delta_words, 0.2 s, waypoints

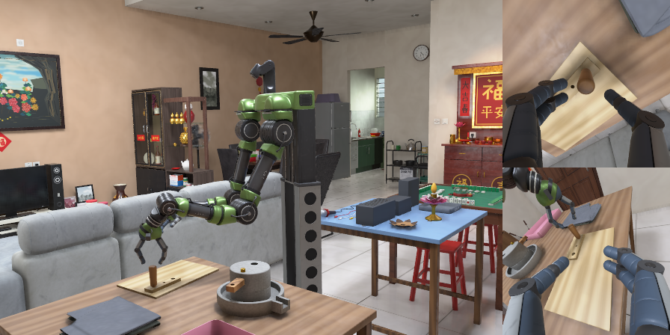R -412 515 2059, -18 37 -91, -88 36 32, 50, tips 0 -34 146, 12 33 147, -12 33 147. L -413 567 1741, 0 100 0, -100 0 -1, 53, tips 0 35 146, 12 -35 146, -12 -34 147. Base. Camera 1502, 0 12 99, 100 3 0

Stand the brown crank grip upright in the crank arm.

R right 0 tipaway 0 open 1t500500500i500500500m500500500 L left 1 down 17 near 1 close 10t500496500i500504500m500504500 B500500500
